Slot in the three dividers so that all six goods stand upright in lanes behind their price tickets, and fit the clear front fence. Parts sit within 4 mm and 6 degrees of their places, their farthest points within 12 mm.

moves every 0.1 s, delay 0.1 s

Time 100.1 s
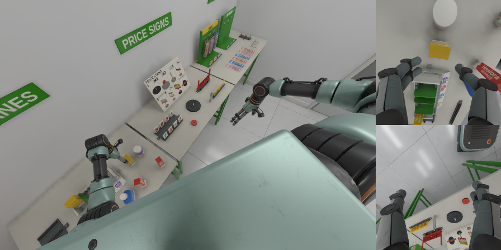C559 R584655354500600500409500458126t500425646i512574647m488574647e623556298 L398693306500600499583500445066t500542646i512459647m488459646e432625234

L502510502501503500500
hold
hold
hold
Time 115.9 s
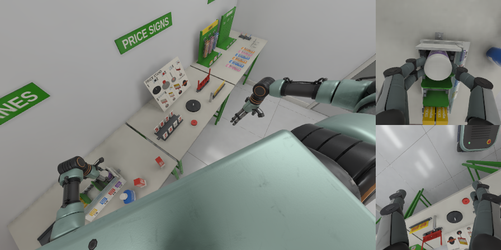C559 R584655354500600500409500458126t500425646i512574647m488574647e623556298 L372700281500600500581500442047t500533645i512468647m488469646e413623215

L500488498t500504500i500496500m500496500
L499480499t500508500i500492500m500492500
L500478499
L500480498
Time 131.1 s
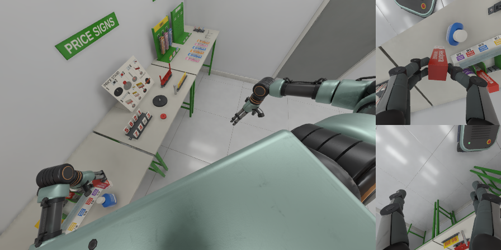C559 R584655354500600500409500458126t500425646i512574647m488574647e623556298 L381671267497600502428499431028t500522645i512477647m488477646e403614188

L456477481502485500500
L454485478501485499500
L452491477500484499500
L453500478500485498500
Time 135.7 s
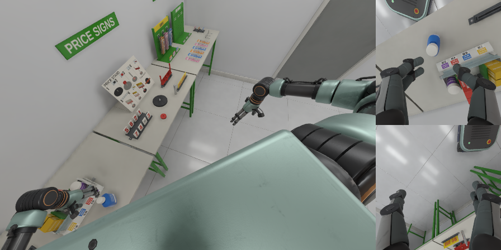C559 R584655354500600500409500458126t500425646i512574647m488574647e623556298 L381680249499600500422499438057t500538646i512464647m488463646e401605173

L505512499
L501504500500501500500
hold
hold
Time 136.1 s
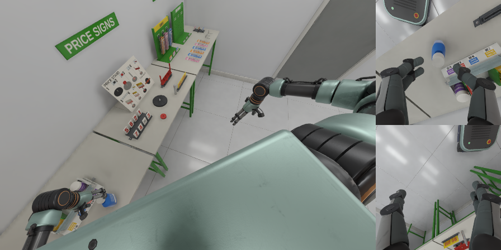C559 R584655354500600500409500458126t500425646i512574647m488574647e623556298 L384685249500600500419500441057t500538646i512464647m488463646e405608174

L499508499
L499518499500501499500
L500526499
L500529499t500496500i500504500m500504500
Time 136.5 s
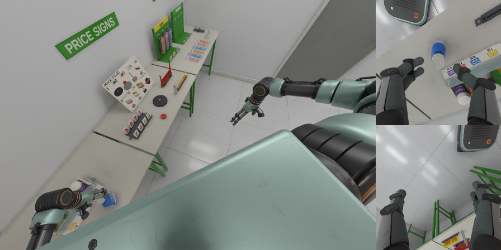C559 R584655354500600500409500458126t500425646i512574647m488574647e623556298 L383690249501600500419500442057t500538646i512464647m488463646e409612177

L500530499t500495500i500505500m500505500
L500531498t500495500i500505500
L500526499t500495500i500505500m500505500
L500521499t500495500i500505500m500505500
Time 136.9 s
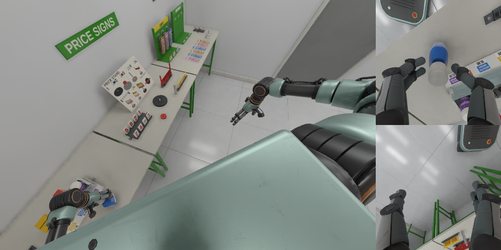C559 R584655354500600500409500458126t500425646i512574647m488574647e623556298 L383703249501600500419501442049t500534646i512468647m488467646e415618181

L500512499t500494500i500505500m500505500
Lt500494500i500505500m500505500
Lt500494500i500501500m500505500
Lt500497499i500502500m500501500
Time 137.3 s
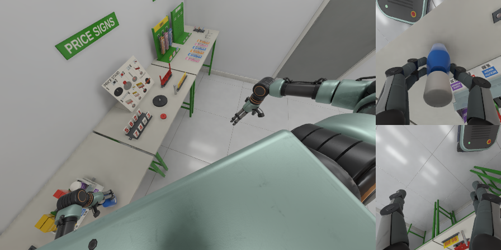C559 R584655354500600500409500458126t500425646i512574647m488574647e623556298 L383707249500600500419500442039t500528646i512472647m488472647e416619183

Lt500492498i500506499m500505499
L500498499t500488496i500510498m500509498
L499491498500501500500t500486496i500511497m500510497
L495482497500502501500t500486496i500512497m500511497
L485475494500507501500
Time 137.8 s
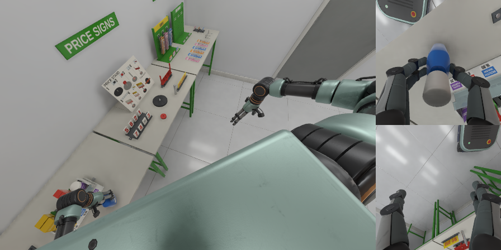C559 R584655354500600500409500458126t500425646i512574647m488574647e623556298 L383706249501600500418500442037t500527646i512473647m488473647e416618182

L475472490500511500500t500486496
L468473486500515500500
L466476485500517500500
L467479486501518500500
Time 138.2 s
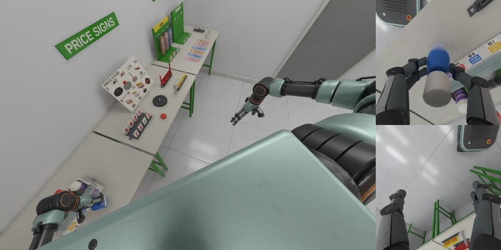C559 R584655354500600500409500458126t500425646i512574647m488574647e623556298 L374696245499600500411499455036t500527646i512473647m488473646e405610177

L469482486500518500500
L472483486500518501500
L475484487500518501500
L476484489500518500500
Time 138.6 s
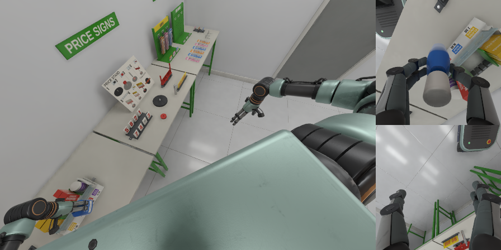C559 R584655354500600500409500458126t500425646i512574647m488574647e623556298 L360687239499600500401499483036t500527646i512473647m488473646e390594173

L475485491500518500500
L475486492500518500500
L476488493500518500500
L474490497500518500500
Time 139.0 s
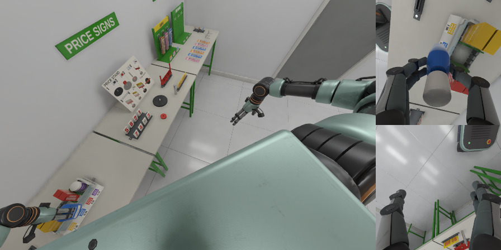C559 R584655354500600500409500458126t500425646i512574647m488574647e623556298 L349682235499600500400499509036t500527646i512473647m488473646e384586174

L470493502499517500500
L464497507499514500500
L462501511500511500500
L469503510500506500500
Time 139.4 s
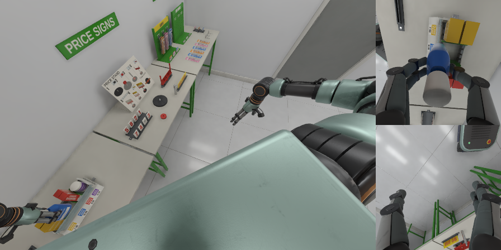C559 R584655354500600500409500458126t500425646i512574647m488574647e623556299 L335680237500600500405500531036t500527646i512473647m488473646e383593183

L479503508
L490501503500501501500
L498499500
hold
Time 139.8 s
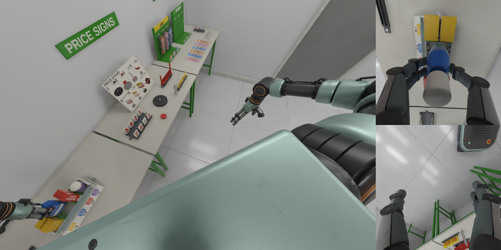C559 R584655354500600500409500458126t500425646i512574647m488574647e624556298 L328682240500600500406500535036t500527646i512473647m488473646e384597189

hold
L501503501499500500500
L501508502498500499500
L502511502
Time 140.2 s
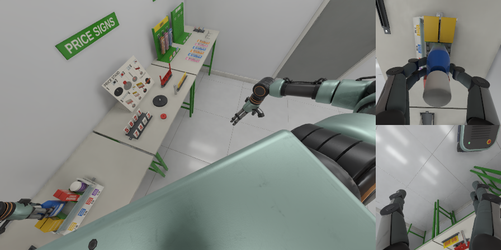C559 R584655354500600500409500458126t500425646i512574647m488574647e623556299 L327683241500600499407500535036t500527646i512473647m488473646e384599193

L501511500
L501516499
L501521498
L501524499
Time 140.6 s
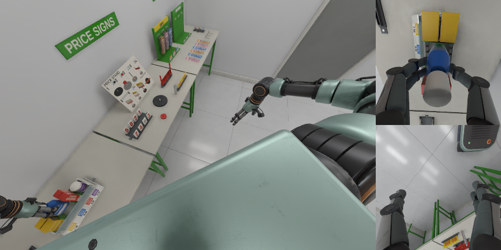C559 R584655354500600500409500458126t500425646i512574647m488574647e623556298 L328688240501600498406501535036t500527646i512473647m488473646e386602195

L500523499
L500518500
L501512500
L501505499
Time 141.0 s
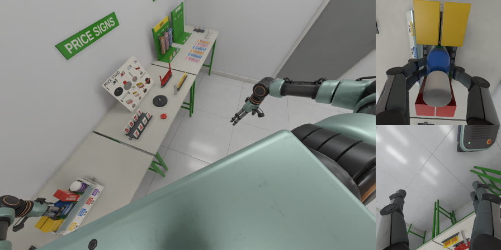C559 R584655354500600500409500458126t500425646i512574647m488574647e623556298 L328699240501600498406502535036t500527646i512473647m488473646e388606204

hold
hold
hold
Lt500490497i500509498m500508498
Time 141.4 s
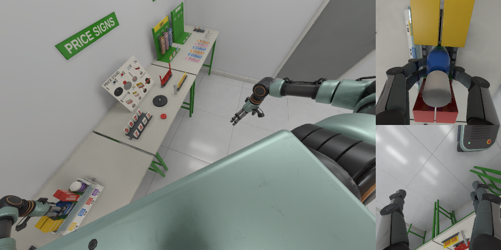C559 R584655354500600500409500458126t500425646i512574647m488574647e623556298 L328700240501600498406501535036t500527645i512473647m488473646e388606204

Lt500497499i500503499m500503499
Lt500501500i500499500m500499500
L501497499t500502500i500498500m500498500
L500489499t500503500i500497500m500497500
L500480499t500504500i500496500m500496500
L500471499t500508500i500492500m500492500
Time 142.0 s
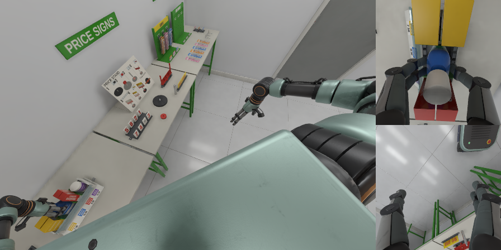C559 R584655354500600500409500458126t500425646i512574647m488574647e623556298 L327697240500600498406501535042t500530646i512470647m488470647e388605201

L501464499i500494500m500494500
L501461499i500496500m500496500
L502459500t500503500i500497500m500497500
L509460504t500510500i500490500m500490500
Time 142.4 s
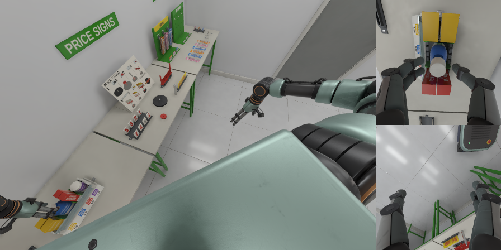C559 R584655354500600500409500458126t500425646i512574647m488574647e623556298 L328682241500600498406501535055t500537646i512464647m488464647e384597191

L519460509501500500500t500517500i500483500m500483500
L532465513
L541474514
L544488510501500499500
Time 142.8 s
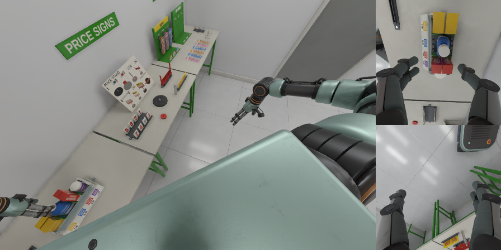C559 R584655354500600500409500458126t500425646i512574647m488574647e623556298 L335668244500600499406500535083t500551646i512451647m488451647e380588183

L542499505
L532508500
L519511497501500500500
L509508497
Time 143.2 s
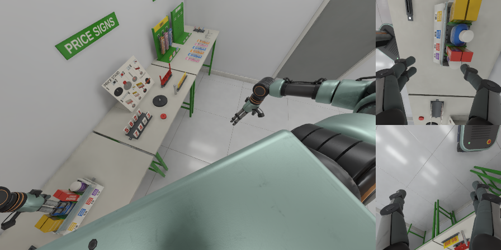C559 R584655354500600500409500458126t500425646i512574647m488574647e623556298 L352668247500600499406500535089t500554646i512447647m488447647e381584177

hold
hold
hold
hold
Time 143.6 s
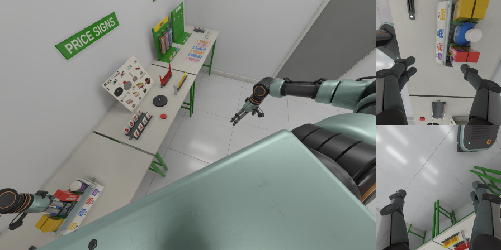C559 R584655354500600500409500458126t500425646i512574647m488574647e623556298 L354669247500600500406500535089t500554646i512447647m488447647e381585177

hold
hold
hold
hold
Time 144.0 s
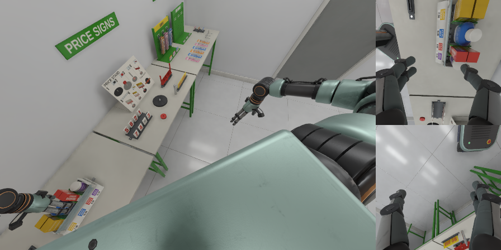C559 R584655354500600500409500458126t500425646i512574647m488574647e623556298 L354669247500600500406500535089t500554646i512447647m488447647e381585177

hold
hold
hold
hold
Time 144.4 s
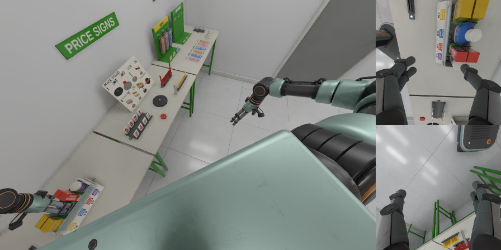C559 R584655354500600500409500458126t500425646i512574647m488574647e623556298 L354669247500600500407500535089t500554646i512447647m488447647e381584177

done
